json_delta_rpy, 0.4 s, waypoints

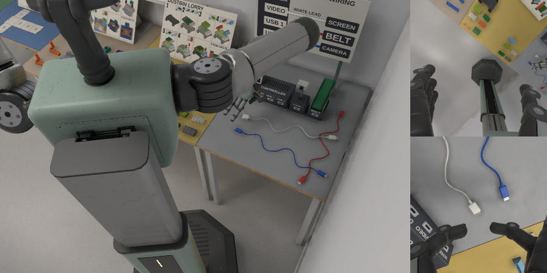R 460 -378 808, 1 4 -100, -58 81 3, 31, tips 0 -25 129, 23 102 130, 0 23 131, -23 102 130. L 531 184 1387, 0 0 -100, 0 -100 0, 126, tips 0 76 145, 23 -74 147, 0 -74 147, -23 -74 147. Base. Camera -489 -248 1938, 58 4 -81, -6 -99 -10

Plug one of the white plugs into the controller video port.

{"right": {"position": {"x": 7.7, "y": -9.6, "z": -64.9}, "rotation": {"roll": 0.1, "pitch": -0.1, "yaw": 28.1}, "grip": 0.24, "thumb": {"thumb_x": 0.0, "thumb_y": 0.4, "thumb_z": -0.1}, "index": {"index_x": 0.0, "index_y": 0.1, "index_z": 0.0}, "middle": {"middle_x": 0.0, "middle_y": -0.5, "middle_z": -0.4}, "ring": {"ring_x": 0.0, "ring_y": 0.1, "ring_z": 0.0}}, "left": {"position": {"x": 0.5, "y": -0.1, "z": -0.3}, "rotation": {"roll": -0.1, "pitch": 0.0, "yaw": 0.0}}, "base": {"forward": 0.0, "left": 0.1, "turn_left": 0.0}}
